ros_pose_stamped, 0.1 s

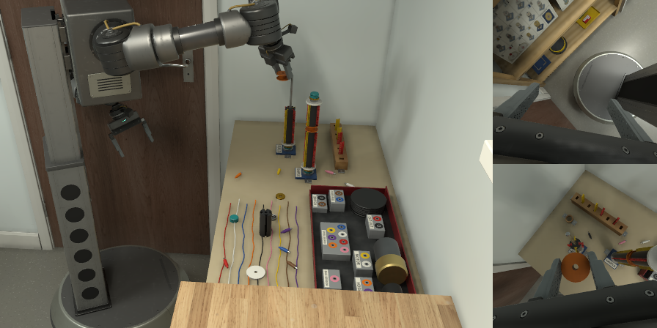R 629 -76 1102, 41 20 -89, 45 -90 0, 42. L 134 106 808, 30 -34 -89, -95 -18 -25, 110. Base. Camera -83 -1647 1814, 29 79 -53, 94 -34 1
right_pose: {position: {x: 0.6294, y: -0.0761, z: 1.1022}, orientation: {x: -0.945, y: -0.223, z: -0.232, w: 0.053}}
right_gripper: {position: 0.0417}
left_pose: {position: {x: 0.1340, y: 0.1057, z: 0.8075}, orientation: {x: 0.732, y: -0.639, z: 0.233, w: 0.032}}
left_gripper: {position: 0.1100}
base: {forward: 0.0000, left: 0.0000, turn_left: 0.000}

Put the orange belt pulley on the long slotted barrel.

right_pose: {position: {x: 0.6430, y: -0.0650, z: 1.1050}, orientation: {x: -0.945, y: -0.223, z: -0.235, w: 0.054}}
right_gripper: {position: 0.0337}
left_pose: {position: {x: 0.1339, y: 0.1052, z: 0.8077}, orientation: {x: 0.732, y: -0.639, z: 0.233, w: 0.032}}
base: {forward: 0.0003, left: 0.0000, turn_left: 0.000}
